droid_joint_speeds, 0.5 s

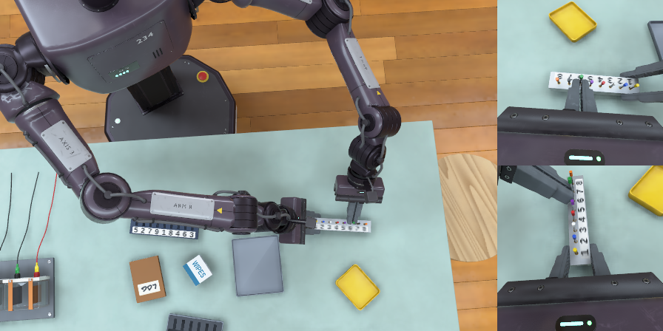R joints 81 -4 -109 55 -28 0 -86, 620 198 20, 35 56 -75, 85 -53 0, 30. L joints 35 48 -28 81 -54 -15 54, 654 284 47, 59 -37 -72, -53 -85 0, 2. Torso joints 733. Base. Camera 585 13 1332, -14 8 -99, 48 87 1

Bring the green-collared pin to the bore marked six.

[0.00, 0.00, 0.00, 0.00, 0.00, 0.00, 0.00, 0.99, 0.00, 0.00, 0.00, -0.01, 0.00, 0.00, 0.00, 0.93, 0.000, 0.000, 0.000, 0.000]
